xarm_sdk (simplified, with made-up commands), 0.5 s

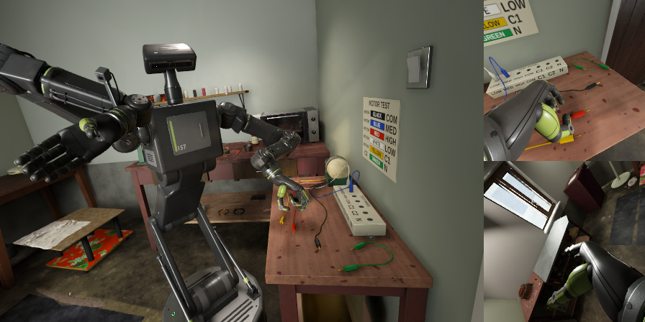R 409 -402 402, 89 -44 -14, -46 -84 -28, 96, tips 15 -12 123, 21 106 124, 4 106 125, -13 107 122, -28 104 102. L 449 145 46, 29 -36 -89, -80 -60 -2, 12, tips 17 -28 107, 17 -66 108, 7 -44 74, -10 -40 66, -21 -39 59. Base. Camera 908 -408 449, -76 59 -27, 64 76 -13
right.set_servo_cartesian([409.2, -401.6, 401.9, -115.9, -72.0, -91.4])
right.set_gripper_position(850)
right.move_thumb(14.9, -12.1, 123.0)
right.move_index(21.1, 105.7, 124.2)
right.move_middle(3.9, 106.3, 125.3)
right.move_ring(-12.6, 106.7, 121.6)
right.move_little(-28.2, 104.4, 102.2)
left.set_servo_cartesian([448.6, 144.9, 45.9, -178.8, -27.5, -53.5])
left.set_gripper_position(106)
left.move_thumb(17.5, -28.0, 106.6)
left.move_index(17.4, -66.1, 108.1)
left.move_middle(6.6, -43.8, 74.0)
left.move_ring(-9.8, -40.3, 65.5)
left.move_little(-21.2, -39.1, 59.2)
base.move(0.0, 0.0, 0.0)

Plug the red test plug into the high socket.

right.set_servo_cartesian([409.2, -401.5, 402.1, -115.9, -72.0, -91.4])
right.move_thumb(14.9, -12.0, 123.1)
right.move_index(21.1, 105.6, 124.3)
left.set_servo_cartesian([447.0, 137.1, 30.6, -180.2, -30.4, -51.6])
left.set_gripper_position(103)
left.move_thumb(17.5, -27.6, 107.1)
left.move_middle(6.6, -43.2, 73.5)
left.move_ring(-9.8, -40.2, 65.2)
left.move_little(-21.2, -38.8, 58.4)
